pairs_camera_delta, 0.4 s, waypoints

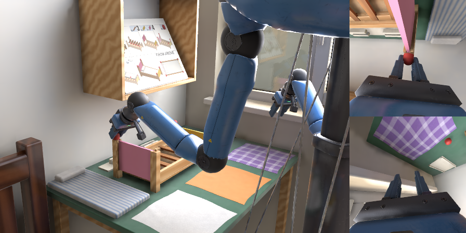R 455 -16 1610, -18 62 77, -96 6 -27, 38. L -227 66 1393, -46 51 73, -78 17 -61, 25. Base. Camera 1399, 2 -96 -29

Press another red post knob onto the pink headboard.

R: position x=+0 y=+0 z=+0 | L: position x=+0 y=+3 z=+1 grip=-25 | base forward=+0 left=+0 turn_left=+0.0
